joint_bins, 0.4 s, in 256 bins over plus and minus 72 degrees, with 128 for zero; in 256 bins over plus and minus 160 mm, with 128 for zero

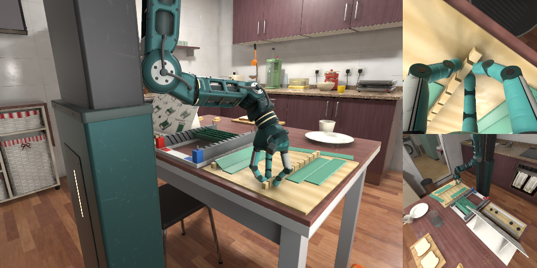R joints 18 -15 98 -39 -71 -102, 275 -131 26, 0 0 -100, -5 100 0, 15, tips 0 -22 152, 11 6 149, -11 6 149. Torso joints 809. Base. Camera -252 -448 322, 64 73 -26, 75 -66 -2

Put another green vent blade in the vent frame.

128 128 128 128 128 128 55 128 128 128 132 131 130 124 130 130 128 128 128 128
